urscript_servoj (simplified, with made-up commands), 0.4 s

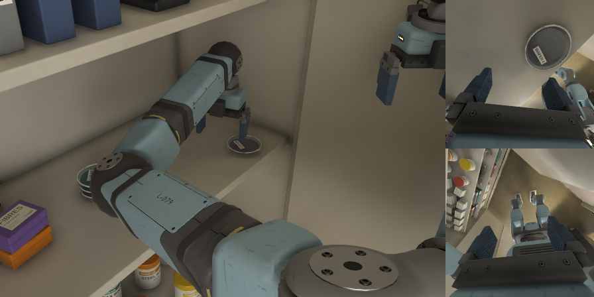R joints 149 3 -123 103 150 -65 66, 430 46 304, 0 0 -100, 0 -100 0, 94. L joints 72 33 -62 70 69 -101 6, 744 311 69, 0 0 -100, -42 -91 0, 94. Torso joints 510. Camera -165 418 587, 84 -10 -53, -10 -99 3
right: servoj([2.6077, 0.0487, -2.1443, 1.7963, 2.6196, -1.1295, 1.1593])
right: rq_move(0)
left: servoj([1.2576, 0.5764, -1.0862, 1.2211, 1.2086, -1.7602, 0.1109])
left: rq_move(0)
set_torso([0.510])

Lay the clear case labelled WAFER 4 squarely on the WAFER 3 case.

left: servoj([1.2689, 0.4521, -1.1009, 1.1127, 1.1693, -1.7328, 0.1266])
